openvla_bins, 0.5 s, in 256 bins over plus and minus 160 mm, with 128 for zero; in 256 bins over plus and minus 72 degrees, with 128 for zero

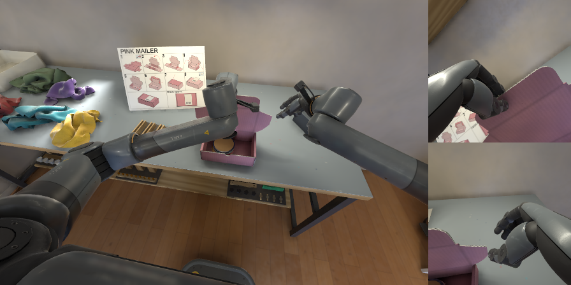R 246 -111 618, -47 27 84, 57 -63 53, 30, tips 17 23 124, 26 70 125, 6 70 124, -13 40 67. L 56 -166 611, 6 19 98, -14 97 -18, 2, tips 17 -35 124, 24 -54 125, 6 -53 125, -13 -40 66. Base. Head 10 50. Camera 608, 0 -64 -77

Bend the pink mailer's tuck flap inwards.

128 128 128 128 128 128 81 128 128 128 128 128 128 128 128 128 128 128 128 126 156 135 182 135 122 0 129 120 125 128 132 126 128 133 125 128 128 126 128 128 128 128 128
